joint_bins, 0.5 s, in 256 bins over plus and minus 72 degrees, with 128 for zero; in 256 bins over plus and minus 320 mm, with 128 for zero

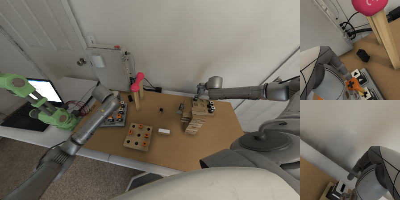R joints 35 87 -73 98 32 -37 90, 581 -608 94, 0 0 -100, 87 -49 0, 17, tips 15 27 134, 16 75 136, 7 47 80, -11 44 71. L joints 36 20 -42 106 17 -86 42, 641 44 139, 0 0 -100, -96 28 0, 10, tips 16 -32 134, 16 -67 135, 7 -48 68, -11 -47 61. Torso joints 750. Base. Head -18 48. Camera 130 -27 697, 63 -21 -74, -31 -95 0

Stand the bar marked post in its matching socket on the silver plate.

127 127 128 127 127 128 129 43 128 128 128 128 128 128 128 128 128 128 128 128 127 128 128 128 126 129 129 0 128 128 128 128 128 128 128 128 128 128 128 128 128 128 128 128 128 128
